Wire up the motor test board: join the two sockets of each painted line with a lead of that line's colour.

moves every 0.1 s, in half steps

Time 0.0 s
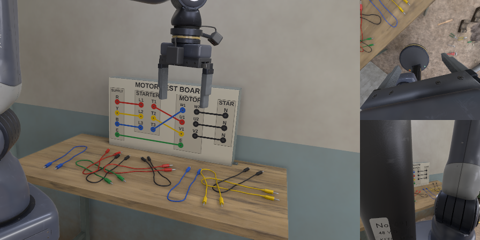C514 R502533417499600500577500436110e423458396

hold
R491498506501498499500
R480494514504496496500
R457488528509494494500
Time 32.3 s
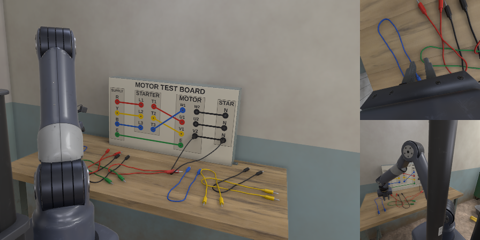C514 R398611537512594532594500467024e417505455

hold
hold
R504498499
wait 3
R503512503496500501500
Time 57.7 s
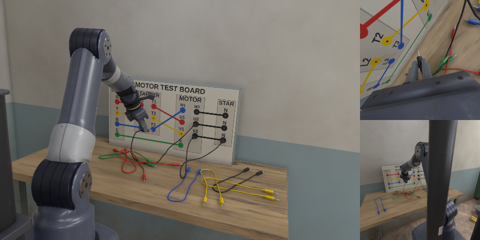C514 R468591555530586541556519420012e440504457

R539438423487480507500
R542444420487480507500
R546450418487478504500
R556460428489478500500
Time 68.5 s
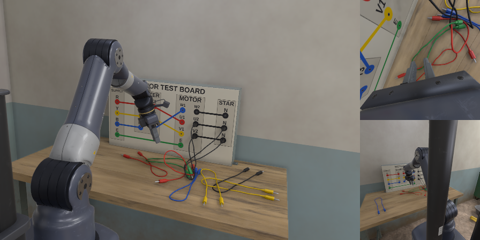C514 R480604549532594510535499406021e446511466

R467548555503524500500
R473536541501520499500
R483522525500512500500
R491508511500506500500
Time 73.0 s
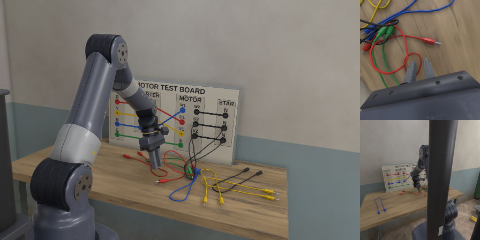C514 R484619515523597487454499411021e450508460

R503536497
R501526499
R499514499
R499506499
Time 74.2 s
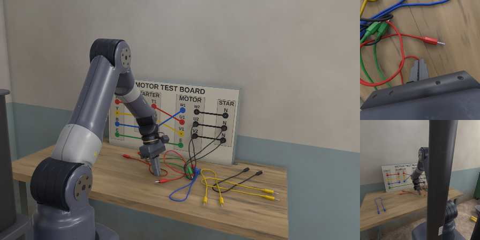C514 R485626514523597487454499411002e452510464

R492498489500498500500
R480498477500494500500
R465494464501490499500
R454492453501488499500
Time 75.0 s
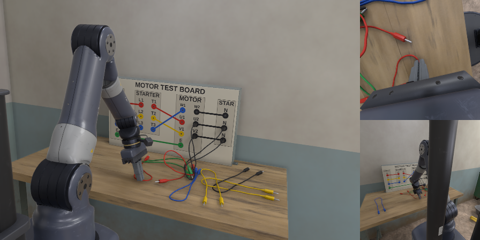C514 R468624498525596491469499405002e442501451

R438494451500486500500
R432498463500486503500
R425500475500488503500
R421500485500488500500
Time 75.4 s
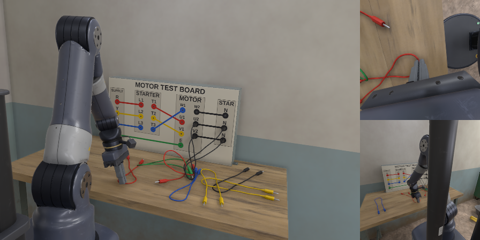C514 R453623490525597495479500402002e436498443

R418502491500488500500
R417504492499488501500
R421504491499490501500
R419502492500488503500
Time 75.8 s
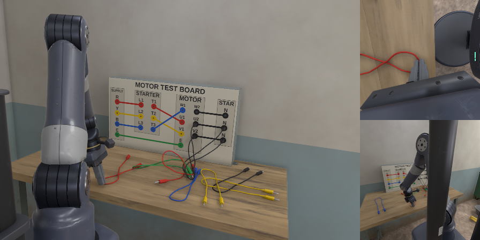C514 R436624488527596496488500401002e429498442

R418502491500488503500
R421502491500488500500
R422504492500488500500
R428502492500490503500
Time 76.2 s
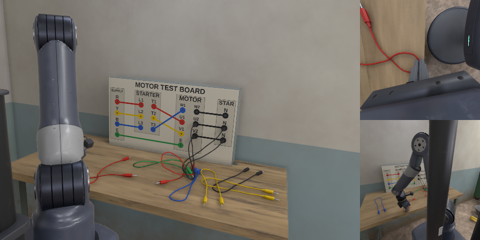C514 R418624486527596499497500400002e421499442

R446502494500492503500
R468500495499496501526
R484500498
hold
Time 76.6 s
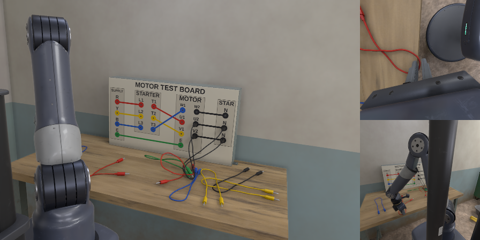C514 R409625485526596499501499400017e418499442

hold
hold
hold
R501496499
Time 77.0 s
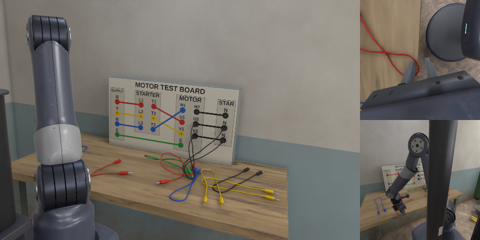C514 R409625485526596499501499400028e418499443

R501480499
R501456499
R501426499
R501404499
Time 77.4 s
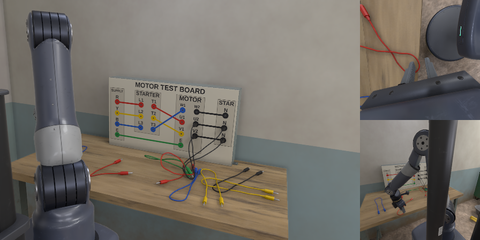C514 R409615485526597500501499400028e422496435

R501418499
R501444499
R503470500
hold
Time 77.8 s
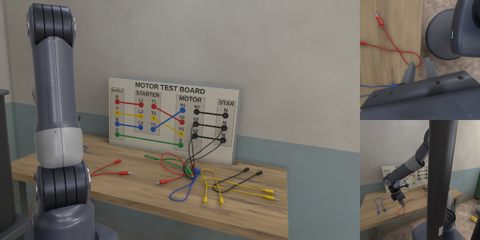C514 R409602485526597500501499400028e426494427

hold
hold
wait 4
R513500513501494499500
R527500527501486499500
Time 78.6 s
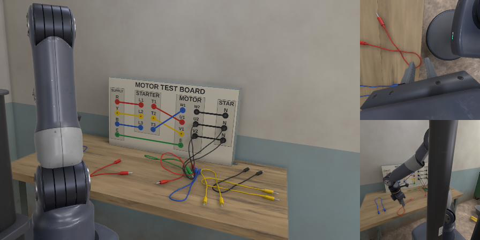C514 R410602487527596500503499400028e426494427

R545502549501478499500
R560502564500470497500
R570504574501466496500
R574504581501462496500
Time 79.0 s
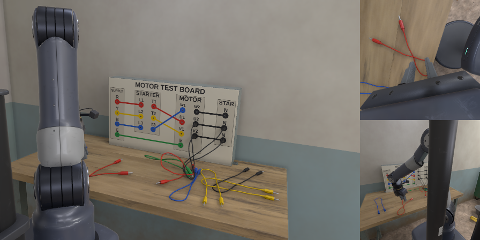C514 R422603500527596506523500403028e427495432

R576504583501462496500
R577504584503462494500
R576506583503462494500
R574508584504460496500
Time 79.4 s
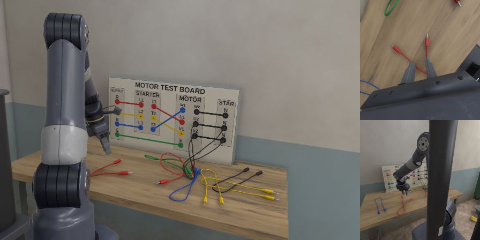C514 R438605518527595514550499413028e430498442

R574508584504460496500
R574508584504462496500
R573510583504462496500
R573510583504462496500
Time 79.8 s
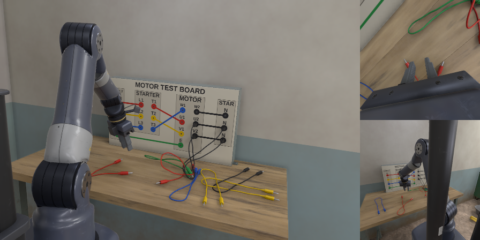C514 R454607536524594524573499431028e436502453

R570510580506462497500
R563508573504466499500
R546506553504476499500
R531504534503484497500
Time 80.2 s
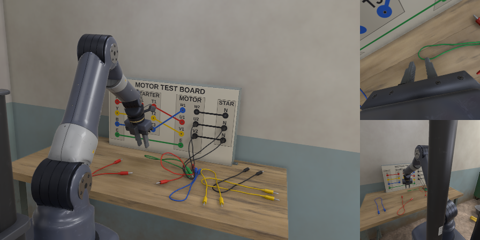C514 R467609551518593531587500451028e444508463

R515500516501492499500
hold
hold
hold
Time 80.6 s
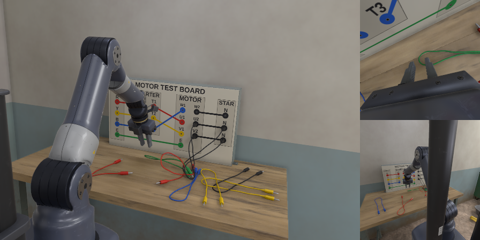C514 R469610554517593532589500454028e445510464

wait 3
R497498497
hold
hold
R501498499
hold
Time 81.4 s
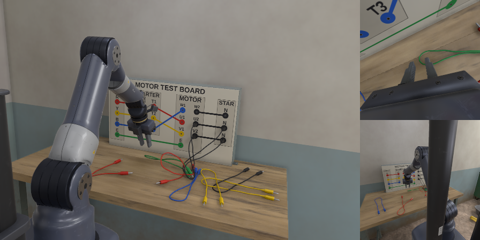C514 R469609554517593532589500454028e445509464

R501506501500500500497
R500520506500500500497
R500536508
R500550511
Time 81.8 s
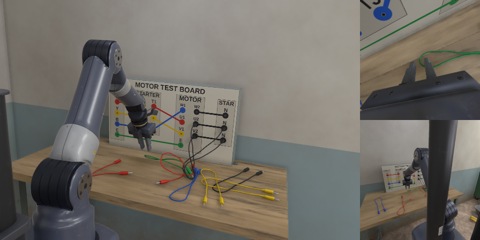C514 R469615555517593532589500454025e445511467

R498552510
R499544504
R500534500
R501522499
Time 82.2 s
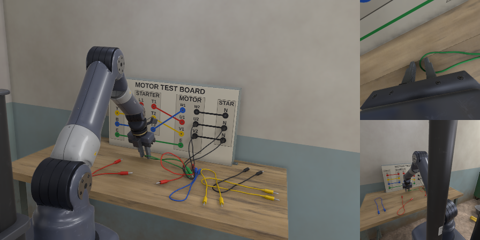C514 R469625557517593532589500454025e446516473

R501510499
hold
hold
R500498497500500500475
hold
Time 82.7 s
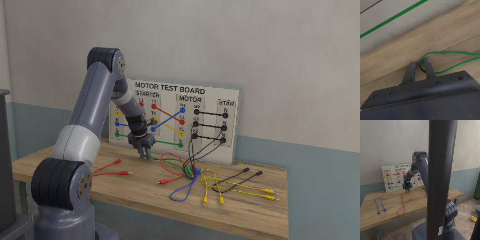C514 R469626556517593532589500454020e446517473

hold
hold
hold
hold
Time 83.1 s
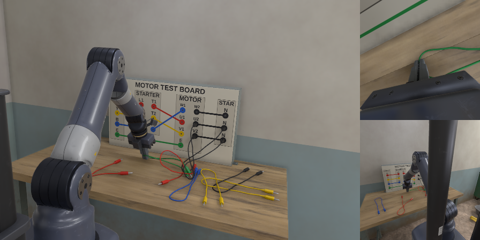C514 R469626556517593532589499454002e446517473

hold
hold
R492496500503496500500
R480494505504494499500
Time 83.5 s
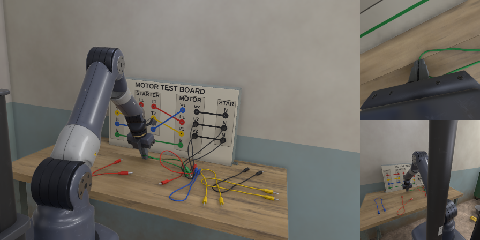C514 R467625557517593534590500456002e446517473

R462488512504490499500
R446486516504486499500
R438486516506484497500
R433488518506486497500
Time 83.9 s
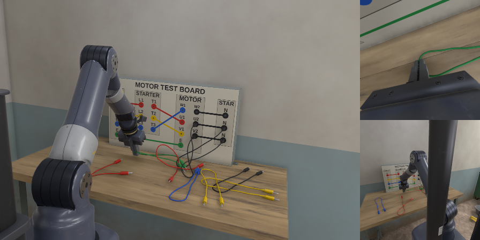C514 R456623561515591538594499465002e441516473

R433492518504490499500
R433496518503494500500
R433500518503496500500
R433500518503496500500
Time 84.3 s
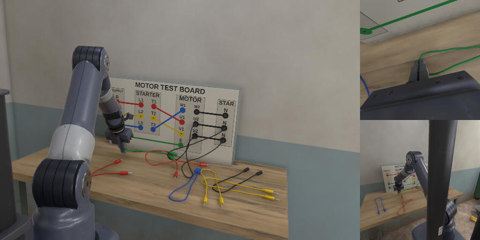C514 R441622565514590541595499469002e435516474

R431500518504498501500
R432500516503498500500
R433500518503496500500
R433500518503496500500
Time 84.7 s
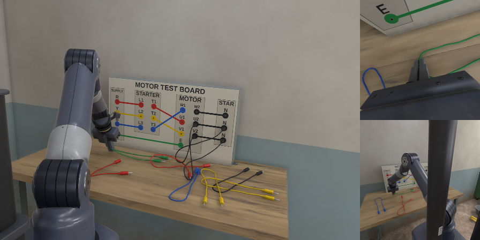C514 R426623569513589543596500471002e427519476

R433498518504498499500
R432500516504498499500
R432500516503498500500
R435500516503496500500
